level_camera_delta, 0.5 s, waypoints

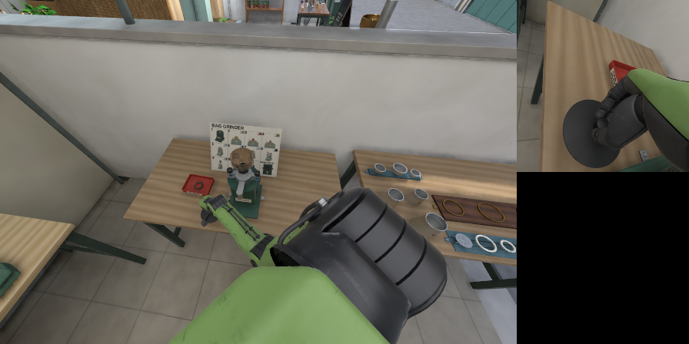R -244 810 356, 0 100 0, -75 0 66, 14, tips 15 32 124, 21 61 125, 4 61 125, -12 56 122. Base. Head -40 53. Camera 893, 0 80 60, 100 0 0

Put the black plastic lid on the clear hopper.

R524377519500506500486t501513496i499491497m501495498r500499500 B500500500 E501500
